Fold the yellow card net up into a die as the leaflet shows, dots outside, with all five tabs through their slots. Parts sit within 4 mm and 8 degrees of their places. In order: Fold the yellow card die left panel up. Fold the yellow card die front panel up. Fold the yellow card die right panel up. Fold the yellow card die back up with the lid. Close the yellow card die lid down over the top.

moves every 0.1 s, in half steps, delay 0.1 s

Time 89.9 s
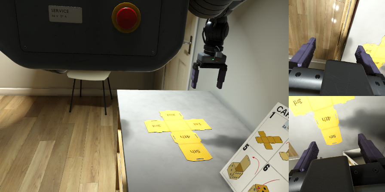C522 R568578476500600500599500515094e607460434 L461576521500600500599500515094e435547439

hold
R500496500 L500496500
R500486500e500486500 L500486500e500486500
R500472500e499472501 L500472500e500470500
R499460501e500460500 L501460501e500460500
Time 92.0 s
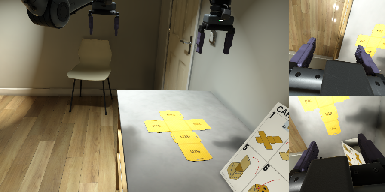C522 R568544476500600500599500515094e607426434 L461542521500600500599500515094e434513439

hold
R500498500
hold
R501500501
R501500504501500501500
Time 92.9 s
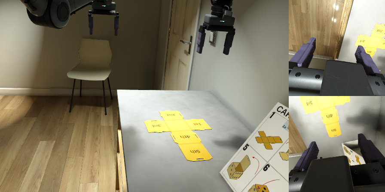C522 R569544478498600503599502516094e609428433 L461542521500600500599500515094e434513439

R508510523510498507500e522534477
R508512526513496507500e525540474
R509514527513496507500e525548474
R510518529513496507500e525554471
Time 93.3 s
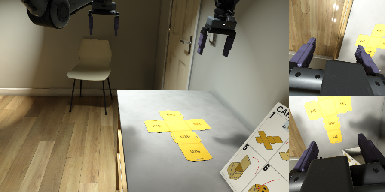C522 R571547484491599512598506519094e615439426 L461542521500600500599500515094e435513439

R513522529515496508500e525562463
R515524530515496508500e522568462
R513530529517496506500e518574464
R513534526517498506500e514580465
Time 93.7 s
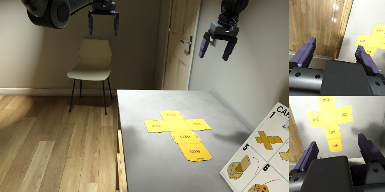C522 R574553491485596523597509523094e620453418 L461542521500600500599500515094e434513439

R513540523515498505500e510586461
R509544522514496503500e503590462
R506550519514496503500e494596462
R499554517513496505500e487598463
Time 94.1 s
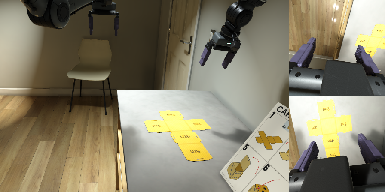C522 R576562496481592533596510527094e621473410 L461542521500600500599500515094e434513439

R497562508510496502500e478598465
R494566505509496495500e471598469
R497570500506494486500e461598473
R497574491501488480500e453598476
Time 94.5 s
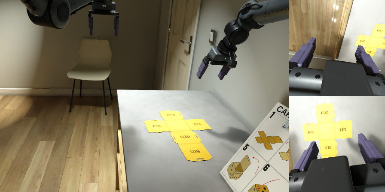C522 R575577497483591538595505532094e614495403 L461542521500600500599500515094e434513439

R488578484496484479500e445594483
R475576479494482479500e438588487
R461574476489480480500e431584491
R450570473488476481500e425578496
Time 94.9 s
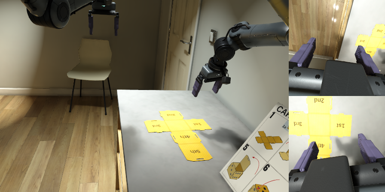C522 R570594492492595531589492545094e600516400 L461542521500600500599500515094e434513439

R439564473485474484500e422572499
R429556471485470487500e421564503
R422548475485468490500e419556505
R417542473485468490500e419548507
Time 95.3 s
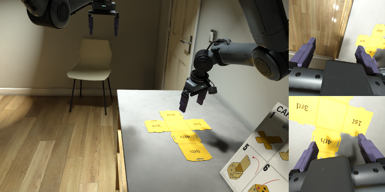C522 R557606487496598520577490563094e587527400 L461542521500600500599500515094e434513439

R414532476485466492500e420540509
R414524476486466494500e420534509
R417518479487468495500e423528509
R421512481487468495500e430522511
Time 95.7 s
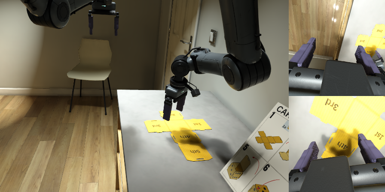C522 R536613481498600507555495583094e565538403 L461542521500600500599500515094e434513439

R427506484489470497500e436518511
R431504485490472498500e442514511
R438502487492474500500e447510508
R447498490493478501500e456506506
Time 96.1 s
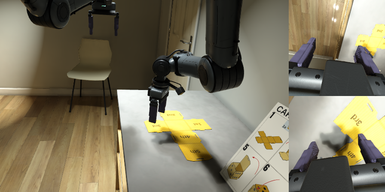C522 R520614478499600499535501594094e552541405 L461542521500600500599500515094e435513439

R458496493494482500500e464504506
R469496493496486498500e473502503
R478498494497490500500e482502501
R486498497499494501500
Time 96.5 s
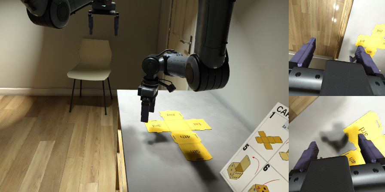C522 R513614476499600496525504597094e546541406 L461542521500600500599500515094e434513439

hold
hold
hold
R500500500500500500460 L479514498500498506460
R500500500500500500460 L456532497500498511460
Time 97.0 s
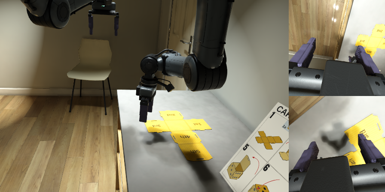C522 R512613476499600496523505597094e545542406 L460542521499600500599501515094e433514439

R497500500500500500460 L436544497500496514460
R500500500 L428552496502496517500
L425568493508498523500
R501502499500500500466 L435582489512502524460
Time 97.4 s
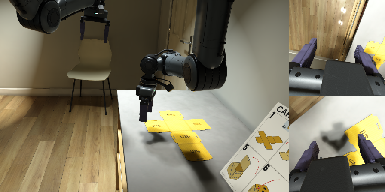C522 R512613476499600496523505597077e545542406 L446553521487599501598513518074e423519435

R500500500 L482594484519512520460
R500500500 L537600481527522511460
L583596471526528498462
L606586461523528487500
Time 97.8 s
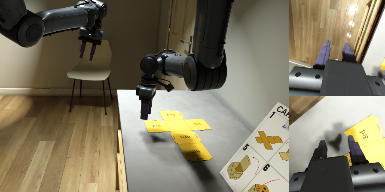C522 R512614476499600496523505597050e545542406 L446574517476595519597522509017e418528425

L618576447518526478500
L621572433512526472500
L617568417505524468500
L606564403497522467500
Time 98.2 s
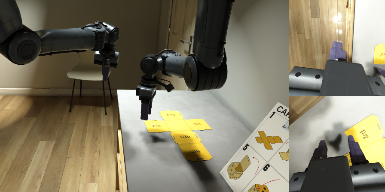C522 R512614476499600496523505597050e545542406 L472591504498595532599505491000e423536408

L594558393491520467500
L580554384487518468500
L566550378481514471500
L555542377478512474500e537504416
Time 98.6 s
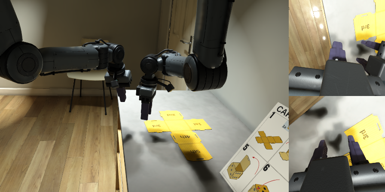C522 R512614476499600496523505597050e545542406 L491604478525594523595480478000e432540387

L543532382475512477500e518502437
L532526388475510479500e507500455
L523520396475508482500e503498465
L519514406476506487500e504498475
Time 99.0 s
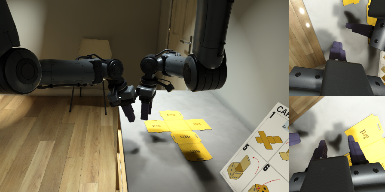C522 R512614476499600496523505597050e545542406 L500611453542591503589460476000e434541375

L512510423479506489500e509498480
L508506438482504492500e507498487
L504502466490502495500e503500497
L500502492496502498500
